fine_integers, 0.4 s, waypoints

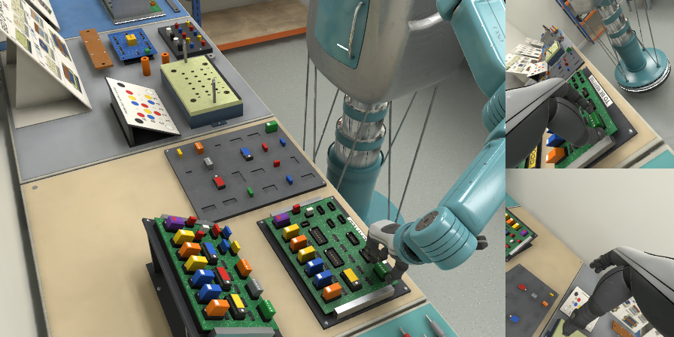R 467 69 393, 0 0 -100, 100 0 0, 96, tips 15 -12 123, 21 106 124, 4 106 125. L 347 537 37, 1 1 -100, -1 100 1, 18, tips 15 -23 124, 15 -69 126, 7 -44 67. Base. Camera 806 944 780, -32 -67 -67, -91 42 1
46706,6945,39284,-22219,-22206,4,9600,1501,-1202,12307,2122,10563,12425,404,10632,12533,34720,53681,3730,-159,31360,216,1842,1473,-2306,12427,1506,-6941,12562,669,-4354,6697,0,0,0

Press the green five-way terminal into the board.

46723,6956,39305,-22218,-22207,5,9600,1500,-1198,12309,2123,10560,12426,403,10630,12534,34723,54899,5961,-23,31389,1638,1866,1490,-2270,12429,1507,-6968,12560,669,-4302,7279,17,12,-1
